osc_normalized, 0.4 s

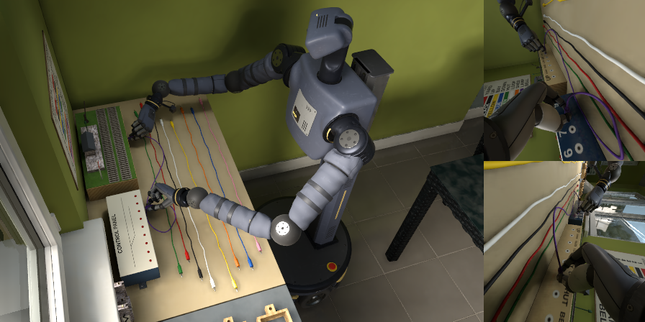R 644 -372 46, 82 -1 -57, 6 100 7, 0, tips 16 38 124, 16 58 126, 7 45 62, -10 43 56, -22 42 51. L 669 -18 45, 81 -5 -58, 7 100 1, 0, tips 15 -38 123, 16 -58 125, 6 -45 63, -10 -43 56, -22 -42 51. Base. Camera 798 963 1413, -28 -59 -76, -92 38 5

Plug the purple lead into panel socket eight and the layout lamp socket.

[0.012, 0.005, 0.001, 0.000, 0.000, 0.000, 1.00, -0.008, -0.002, 0.005, 0.000, 0.000, 0.000, 0.000, 0.000, 0.000, 0.000, 0.000, 0.000, 0.000, 0.000, 0.000, 0.009, -0.006, 0.001, 0.000, 0.000, 0.000, 1.00, 0.000, 0.000, 0.000, 0.000, 0.000, 0.000, 0.000, 0.000, 0.000, 0.000, 0.000, 0.000, 0.000, 0.000, 0.000, 0.000, 0.000, 0.000]
